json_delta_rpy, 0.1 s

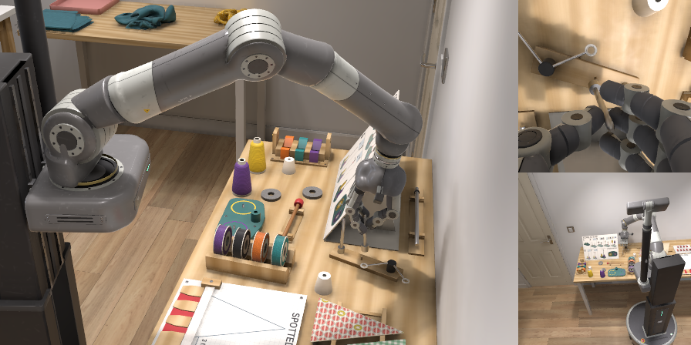R 669 136 133, -13 13 -98, -96 23 15, 3, tips 0 -12 175, 30 4 176, 0 14 180, -30 6 176. Base. Camera 417 -1145 1010, 0 86 -51, 100 1 1

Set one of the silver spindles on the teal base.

{"arm": {"position": {"x": -0.5, "y": 0.5, "z": 11.9}, "grip": 0.00}}
